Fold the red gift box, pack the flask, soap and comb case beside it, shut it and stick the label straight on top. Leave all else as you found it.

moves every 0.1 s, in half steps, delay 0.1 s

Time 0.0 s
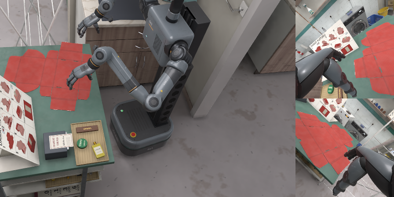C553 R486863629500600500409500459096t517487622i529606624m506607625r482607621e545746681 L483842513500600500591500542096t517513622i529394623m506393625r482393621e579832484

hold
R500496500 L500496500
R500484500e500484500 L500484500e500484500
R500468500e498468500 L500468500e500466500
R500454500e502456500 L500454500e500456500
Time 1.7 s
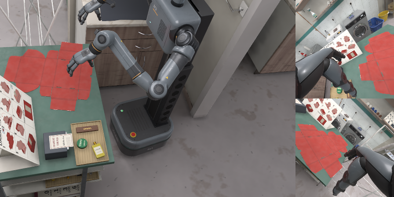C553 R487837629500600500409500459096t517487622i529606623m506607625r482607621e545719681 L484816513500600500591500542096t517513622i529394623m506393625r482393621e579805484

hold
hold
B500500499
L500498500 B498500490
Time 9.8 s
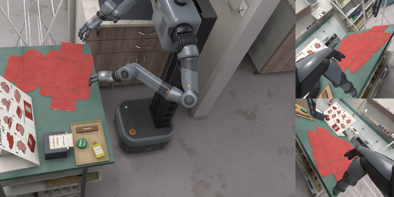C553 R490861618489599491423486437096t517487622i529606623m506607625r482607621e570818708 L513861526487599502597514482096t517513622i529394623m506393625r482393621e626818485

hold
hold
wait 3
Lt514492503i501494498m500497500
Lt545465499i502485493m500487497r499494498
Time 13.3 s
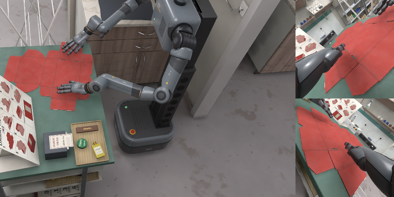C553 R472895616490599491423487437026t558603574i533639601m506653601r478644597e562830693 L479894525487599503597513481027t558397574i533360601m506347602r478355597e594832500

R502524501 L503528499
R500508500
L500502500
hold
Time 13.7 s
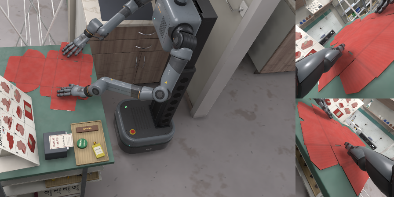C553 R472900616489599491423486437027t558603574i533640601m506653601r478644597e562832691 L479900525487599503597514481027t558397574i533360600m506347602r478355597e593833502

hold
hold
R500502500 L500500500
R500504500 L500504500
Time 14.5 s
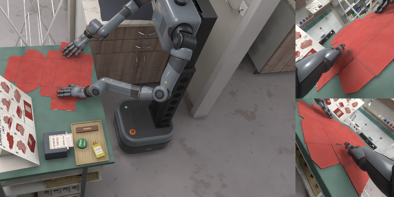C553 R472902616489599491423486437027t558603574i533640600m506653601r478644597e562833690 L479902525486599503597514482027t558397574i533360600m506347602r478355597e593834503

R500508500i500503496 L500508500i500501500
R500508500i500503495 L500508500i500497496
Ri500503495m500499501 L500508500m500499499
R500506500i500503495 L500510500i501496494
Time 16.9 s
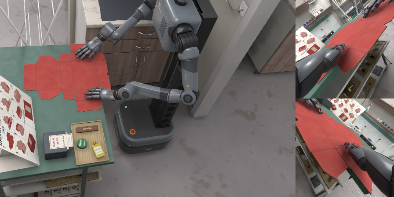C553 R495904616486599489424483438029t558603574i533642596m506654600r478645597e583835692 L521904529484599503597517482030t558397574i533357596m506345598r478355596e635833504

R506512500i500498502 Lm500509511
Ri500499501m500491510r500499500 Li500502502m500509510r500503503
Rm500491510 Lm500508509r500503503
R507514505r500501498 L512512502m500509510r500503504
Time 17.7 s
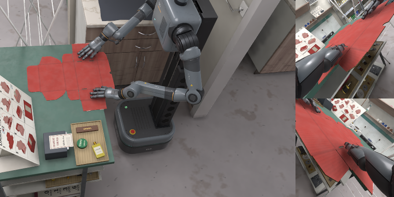C553 R497903617486598489424482437028t558603574i533642597m506653601r478643599e585835693 L526904531483598503597518482028t558397574i533358598m506347602r478357599e639832506

Lm500507507
Ri500498502r500501496 Lm500507506
R499498496505498493500i500501498m500490509r500501500 L508500503m500507506r500499499
R494470483505492491500r500498503 L512468509501502492500m500506505
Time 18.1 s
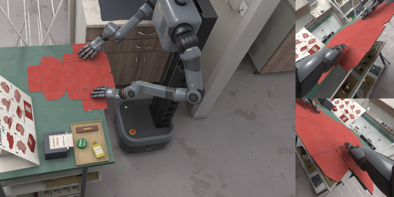C553 R497903617486598489424483437027t558603574i533641599m506653602r478644595e586834693 L527904531483598503597518482028t558397574i533357597m506348603r478357599e640832507

R485450460507482492500m500492508r500498504 L515444518501504496500m500505503
R474448437506472494500m500497503r500500501 L519432530500508500500m500499497r500499499
R468454424506468496500m500505496 L524432539501510504500m500496495
R465460421504466495500m500508492 L527436542502510505500m500493493
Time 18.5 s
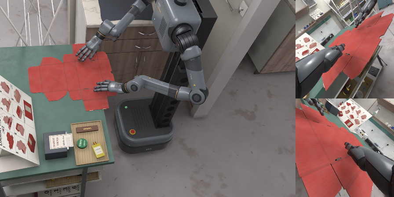C553 R493894607491599492434488426023t558603574i533640600m506644610r478644597e573831696 L530892536483598504596518479025t558397574i533357597m506354608r478356598e643828503

R466460419504464495500m500508492 L522448534502508505500m500495496
R466460419503464497500r500501499 L513474517m500497497
R470468436503472497500 L503494503
R485482467501486498500
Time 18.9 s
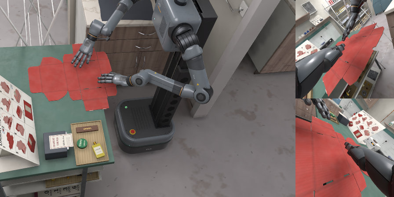C553 R485885589496600494457493410027t558603574i533640600m506653602r478645596e545825688 L534883541480598506594521475028t558397574i533357597m506347602r478356597e648825503

R497494490r500501499
hold
hold
hold
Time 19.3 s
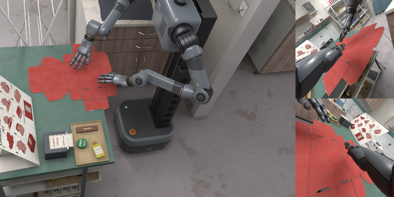C553 R485884588497600494458493410027t558603574i533640600m506653601r478646595e544824687 L534883541480598506594521475028t558397574i533357597m506347602r478356597e648825502

hold
R499502497
L500502500
hold
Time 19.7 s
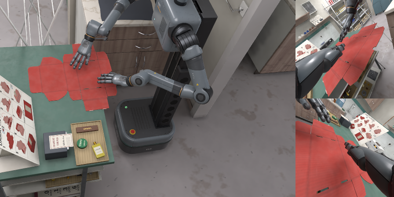C553 R485885588497600494458493410027t558603574i533640600m506653601r478646595e544825687 L534883541480598506594521475028t558397574i533357597m506347602r478356597e648825502

hold
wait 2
Lt509506503i500504504m500505505r500501501
Lt522529518i498514514m500535521r502521516
Lt516559537i497526522m500585514r506565521
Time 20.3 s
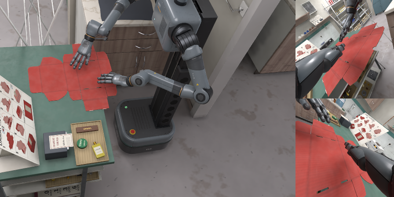C553 R485885588497600494458493410027t558603574i533640600m506653601r478646595e544825687 L534883541480598506594521475028t560398574i533358597m506348603r478356597e648825502

Lt485583546i497527520m500599473r508596490
Lt443585534i497524514m500570452r506580456
Lt446562515i498515507
Lt466532501
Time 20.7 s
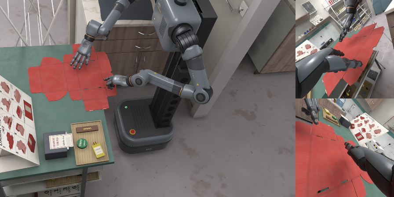C553 R485885588497600494458493410027t558603574i533640600m506653601r478646595e544825687 L534883541480598506594521475051t543489625i529390622m506455583r487458584e648825503

Lt488516496m500501496r500501493
Lt492507498r500500495
Rt503498501i500501499m500499501 Lr500499496
Rt518481511i499493507m500482514r501492509
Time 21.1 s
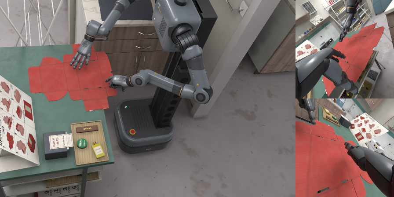C553 R485885588497600494458493410027t558603574i533640600m506653601r478646595e544825687 L534883541480598506594521475071t519513622i529395624m506456575r487460568e648825502

Rt521453530i497480517m500430522r505452525
Rt500424544i497474519m500400491r508409508
Rt458409540i497473516m500415462r508408468
Rt443427522m500459456r504442451
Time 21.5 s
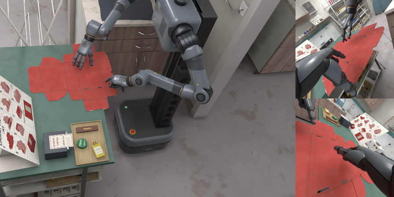C553 R485885588497600494458493410028t575547610i530618618m506565613r485575617e544825687 L534883541480598506594521475071t517513622i529395624m506456575r487459567e648825502

Rt457458505i499491504m500490477r501482464
Rt481480497m500497492r500497488
Rt489492497m500499495r500499494
R499502497500498500500t493503500i500497501m500500496r500500495 L500502506501500503500t499494502i499507501
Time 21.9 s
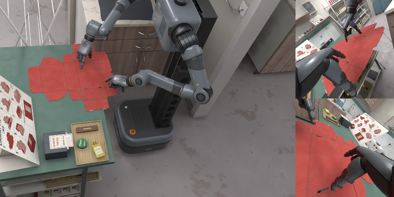C553 R485885588497600494458493410068t524490623i529606624m506543578r487540571e544825687 L534883541480598506594521475071t517513622i529395624m506456575r487459567e648825502

R501502492502486507500t494511501i499491501r500501496 L503514533502500511500t500489502i499513501
R501500485502474511500t498507501i499489501 L504526559504500518500t500486502i499515499
R502500484503470514500i499494500 L506532572504498523500t500489500i499512494
R502500484503470514500i499495500 L504528570505498521500t500491494i499512487
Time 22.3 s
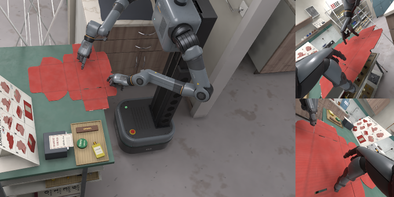C553 R484885586492599494470492405057t517496623i528595625m506544575r487540566e540822686 L534887550471595508592530475051t517501624i528410624m506456575r487459567e653831517

R502500484503470514500 L504516542504500512500t500491490i499511486
R501500481503470516500 L502506513t500489484i500503493
R501502481503470514500t500502499 Lt500492490i500500499
R501502481503470514500 Lt500495501i500505498m500500499r500500499
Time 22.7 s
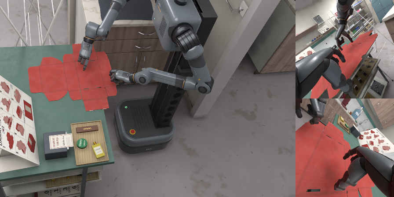C553 R485885583483598494490492401055t517496624i528592625m506544575r487540566e536820685 L534890558464593509590537476034t517489615i527422611m506456575r487459567e655832525

R501502485502468513500t500506501i499494500m500500499 Lt500501500i500503498m500500501r500501500
R502504488502470513500t500503500i500501500m500501500 Lt500497499i500503500m500500499r500500499
R501508485502474511500i500501500m500500501 Lt501489493i500507497m500500497r500500497
R502514482503480510500m500500501 Lt500500498i500499499m500499500r500500501
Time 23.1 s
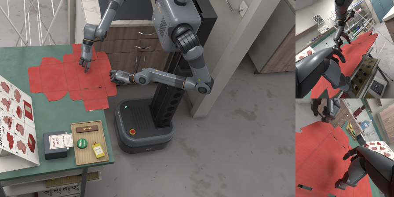C553 R484886579474596491516495401050t517501624i528590625m506544574r487540566e530815681 L534890558464593510590537476028t517484610i527424610m506456574r487460566e655832525

R502526484i500501500 Lt500502498m500500501r500500501
R502534490
R501522496500498500500
Lt500501500
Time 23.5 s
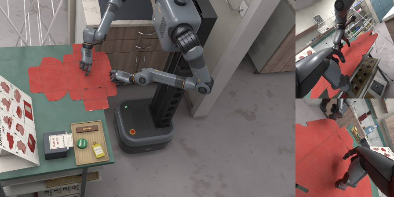C553 R485891576471595490523497403050t517501624i528592625m506544575r487540566e530817678 L534890557464593510590537476027t517484608i527424609m506456575r487460567e655832525

hold
hold
hold
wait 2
R502500501
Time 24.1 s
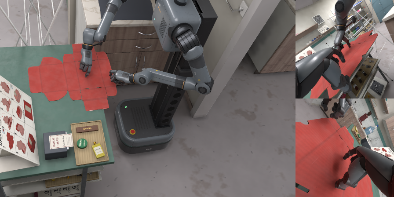C553 R485892576471595490524497403051t517501623i528592625m506544575r487540566e530817678 L534890558464593510590537476028t517484608i527423609m506456575r487460567e655832525

hold
L500498500
hold
hold
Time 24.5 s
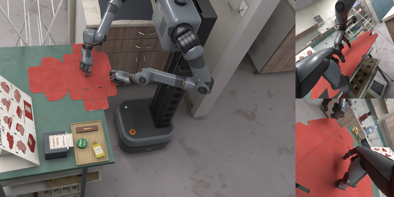C553 R485892576471595490524497403051t517501623i528592625m506544575r487540566e530817678 L534890558464593510590537476028t517484608i527423609m506456575r487460567e655832525

R500502500
R500508500
R500514500
R500518500
R499522502
R499526502
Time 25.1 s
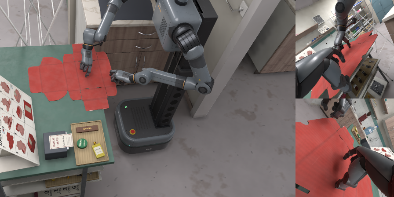C553 R485892576471595489524496403051t516500623i528591625m506544575r487540566e530817678 L535890558464593510590537476028t517484608i527423609m506456575r487460567e655832525

L496502499500500500500
hold
hold
R499528502i500502500 L490528503500498500500
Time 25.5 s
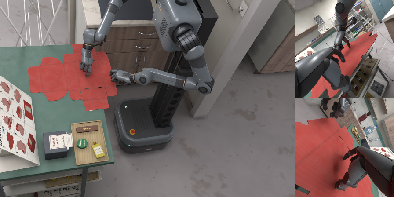C553 R485892576471595489524496403051t516500623i528591625m506544575r487540566e530817678 L535890558464593510589538476028t517484608i527423609m506456575r487460567e655832525

Rt501502501 L485550507500496500500
L476546506
R499528502503500499500t502503501 L468530501
R499528504i500503500 L460516494
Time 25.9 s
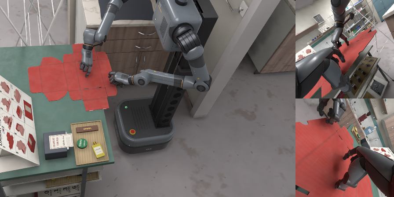C553 R485892576471595489523496403051t516499624i528591625m506544575r487540566e530818677 L532898559463593509590538477028t517484608i527423609m506456575r487460567e651836531

Ri500503499 L460502492
Ri500504499 L472478494499498496500
L482456496497494490500
Rt503503501 L477448492497486486500
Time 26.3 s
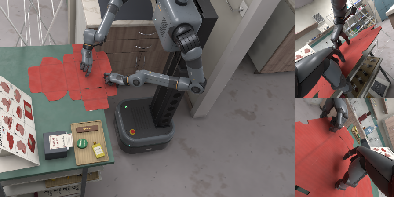C553 R485892576470595489523496403051t516500624i528591625m506544575r487540566e530818678 L526896558465593508591536478029t518485608i527423609m506456575r487460567e647838528

L466448488498476482500
L455454484498472482500
Rt503504500i500503500 L447460481499470480500t499498498
L440472478499470480500e427530524
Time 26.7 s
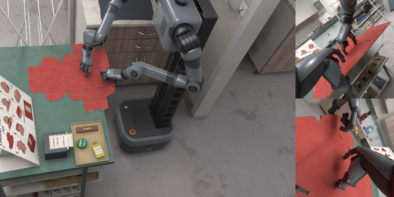C553 R485892575470595490523497403052t516500624i528592624m506544575r487540566e530818677 L521887555474597502596526492030t518486609i527423609m506456575r487460567e643841533

L436484477501470481500t499497498e416526497
L435496474500470487500e418518481
Ri500501501 L436504472500470494500e427512480
Rt504503501 L444508478499480497500e442506485
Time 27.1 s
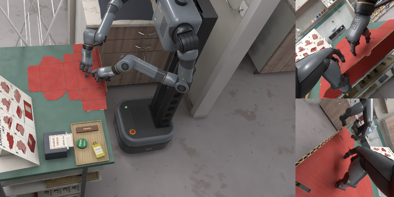C553 R485892575470595490523497403053t516500623i528595624m506544575r487540566e530818677 L508884550486599498598514516028t517484608i527423609m506456575r487460567e623847533

Ri500498501 L457500482t500498499e461504490
R503528503t505503501i500497501 L480472484e482500491
Rt502504501m500500499 L497452486e497500490
Rt501509501i499492501m500500497r500500498 L502464490
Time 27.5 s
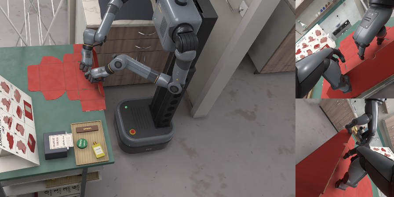C553 R485892575470595489523496403052t516500623i528594625m506544575r487540566e530818677 L503880547487599497597514522027t517483607i527423609m506456575r487460567e618847531

Rt502516501i499486501r500500497 L499490496t500501500
Rt502524500i498479500m500500497 Lt500502501
Rt502525500i498478500m500500497r500500497
Rt503521499m500500497r500500497
